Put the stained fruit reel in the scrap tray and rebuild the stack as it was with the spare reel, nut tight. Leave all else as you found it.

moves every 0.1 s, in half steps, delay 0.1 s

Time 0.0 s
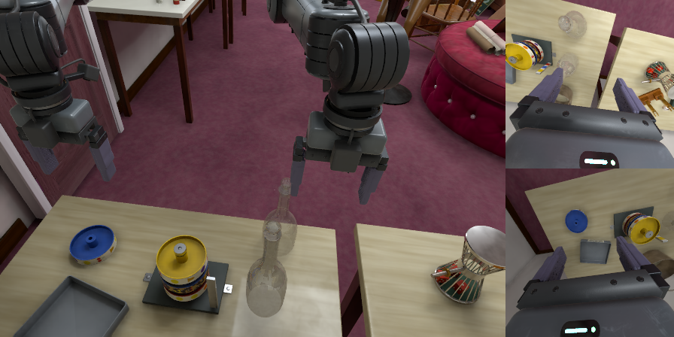C543 R429597351500600500599500485094e404544438 L532592335500600500599500485094e522545425

hold
B500499503
B500498511
B499496522
B499493533
B499491543
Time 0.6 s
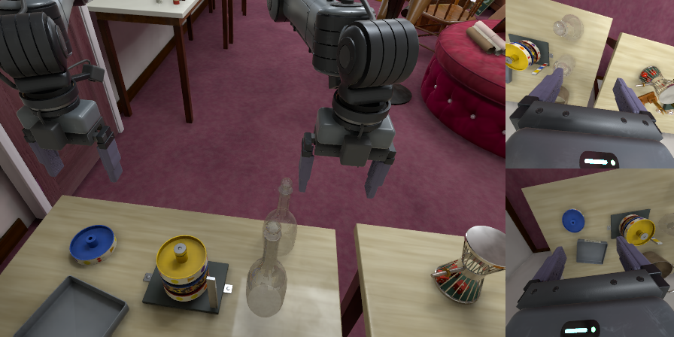C543 R433597350500600500600500490094e404544436 L536592339500600500600500490094e522545427

B499489551
B498488559
B498487566
B498485571
B499484574
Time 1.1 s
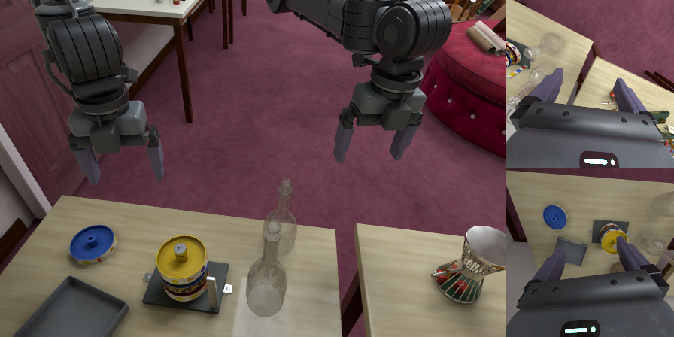C543 R452597348500600500599500512094e404544427 L555592361500600500599500513094e522545442

B499484576
B498484576
B498485575
B498485573
B499486568
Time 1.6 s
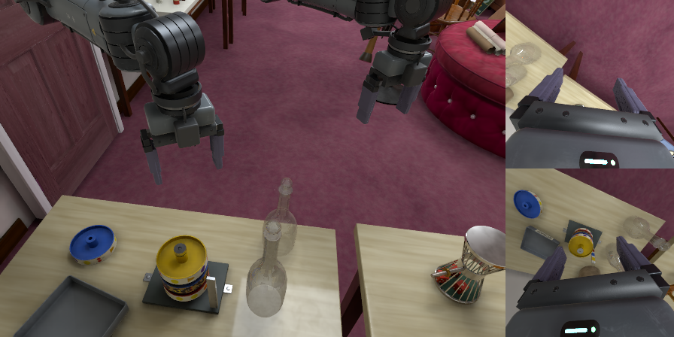C543 R477597353500600500591500541094e409544414 L572592395500600500591500541094e516545463

B499487562
B499489555
B499491546
B499492537
B499494527
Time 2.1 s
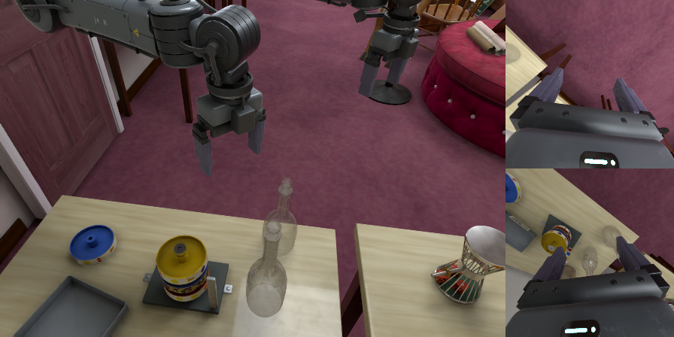C543 R494597360500600500581500559094e414544405 L578592422500600500580500559094e508545477

B499497516
hold
hold
hold
hold
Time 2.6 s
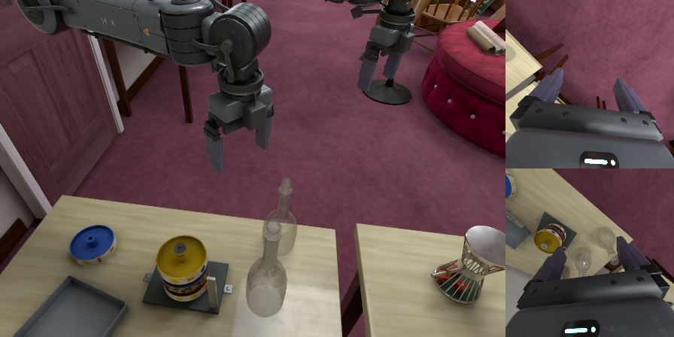C543 R497597362500600500578500563094e416544403 L578592427500600500578500563094e505545481

hold
R500500500500502500460
R497504495500514500460
R489508488500530500460
R481514479500556500500
R475520471500582500500
